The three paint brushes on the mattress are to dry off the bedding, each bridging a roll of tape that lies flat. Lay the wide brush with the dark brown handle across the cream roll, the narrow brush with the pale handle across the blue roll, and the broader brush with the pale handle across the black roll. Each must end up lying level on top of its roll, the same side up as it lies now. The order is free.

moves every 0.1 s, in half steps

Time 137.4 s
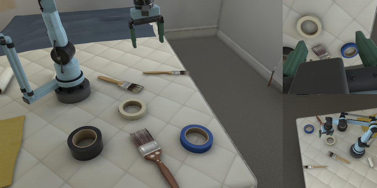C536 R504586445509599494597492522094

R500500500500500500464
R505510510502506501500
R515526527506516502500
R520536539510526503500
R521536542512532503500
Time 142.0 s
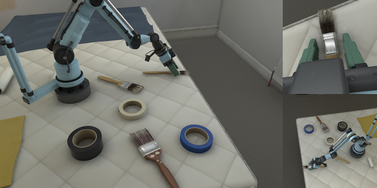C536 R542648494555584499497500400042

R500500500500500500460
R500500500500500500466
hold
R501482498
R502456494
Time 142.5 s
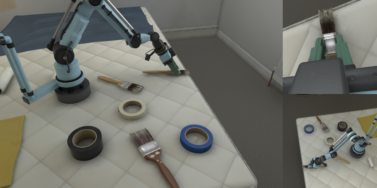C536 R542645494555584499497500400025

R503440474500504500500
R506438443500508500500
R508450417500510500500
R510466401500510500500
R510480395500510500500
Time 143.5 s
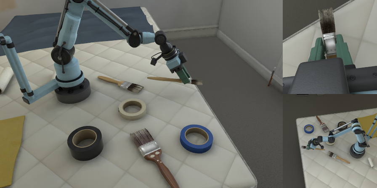C536 R547632447554584490481500402025

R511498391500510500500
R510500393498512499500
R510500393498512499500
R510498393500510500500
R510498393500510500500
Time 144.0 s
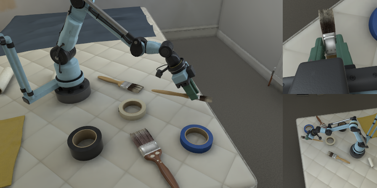C536 R550631418552584485472501404025

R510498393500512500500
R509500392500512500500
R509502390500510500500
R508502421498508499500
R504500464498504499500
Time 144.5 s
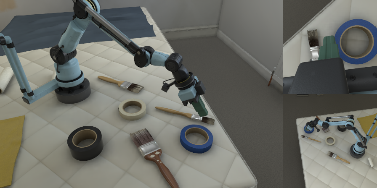C536 R552631394551584480464500407000

hold
hold
R493508523500500500540
R487518546500502500540
R482524563500504500540
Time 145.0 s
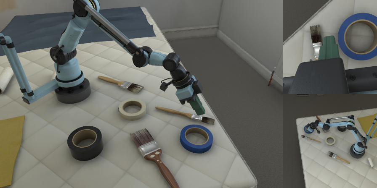C536 R550634400551584480463500407000

R480528567500504500540
R483530560500502500540
R489526545500502500540
R495516524499502502531
hold
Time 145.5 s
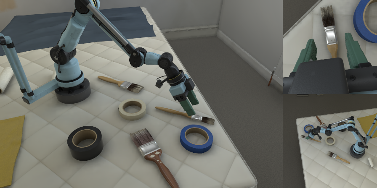C536 R547640411550584478460500408059

hold
hold
R508520494
R518538489
R520542487
R517532490
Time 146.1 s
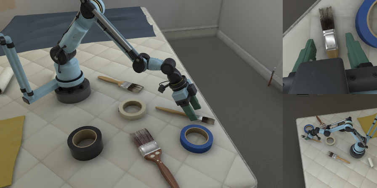C536 R550646409550584478461500408059

R510518495
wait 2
R500500500
R500500500500500500460
R500500500500500500460
R500500500500500500460
hold
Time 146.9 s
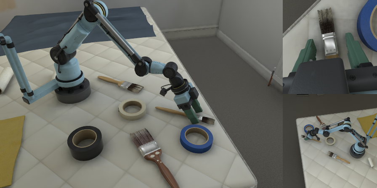C536 R551648409550584478461500408059

R500500500500500500460
R500500500500500500460
R500500500500500500473
hold
R500496500
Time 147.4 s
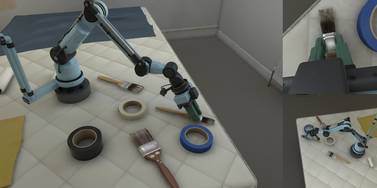C536 R551648409550584478461500408025

R501474498
R502450494
R501434475
R502430451
R503448426
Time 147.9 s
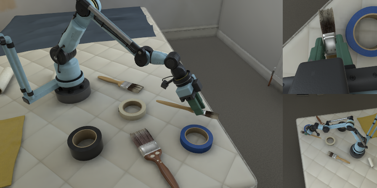C536 R552634401550584479461500408025

R503470409501502498500
R505488404
R503500409
R502514430
R501522454
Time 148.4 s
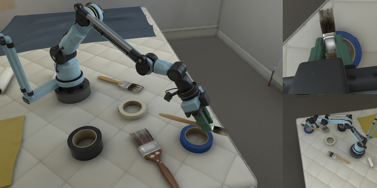C536 R553633380550584478460500408025

R500516477
hold
hold
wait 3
R501500502
hold
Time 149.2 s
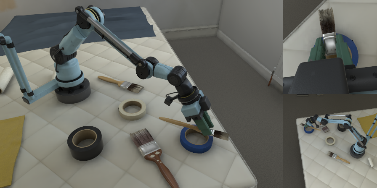C536 R553635378550584478460500408025

hold
hold
R501516498
R502532494
R500534494
R499528498500500500525
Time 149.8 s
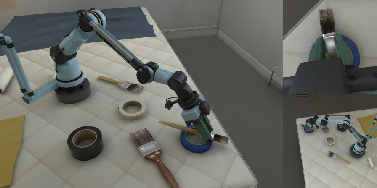C536 R553639378550584478460500408025

R500516500
hold
hold
hold
hold
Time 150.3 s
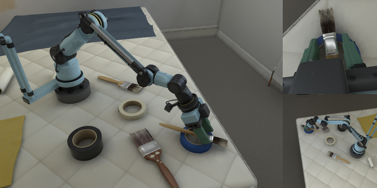C536 R553642377550584478460500408050

hold
hold
R491476502500502500500
R480454503499506502540
R454450499501518502540
R430462496503528503540
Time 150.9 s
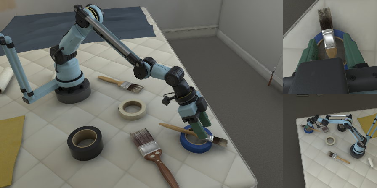C536 R548634378548584475454500411050

R416476494503534505540
R412488495503536505540
R410496495503536505532
R408500494503534505500
R409504492503536505500
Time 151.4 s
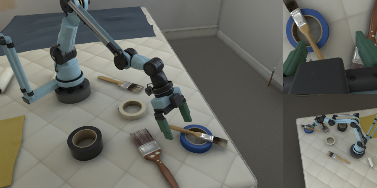C536 R525631376535587465429500429094

R409510492505536504500
R413516491505536504500
R419524491505532504500
R440532491503524503500
R465536492501514502500
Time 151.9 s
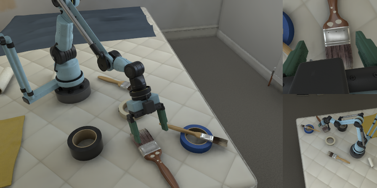C536 R504636374522589460412501453094

R485524494
hold
R500500500
hold
R501504498
R505520489
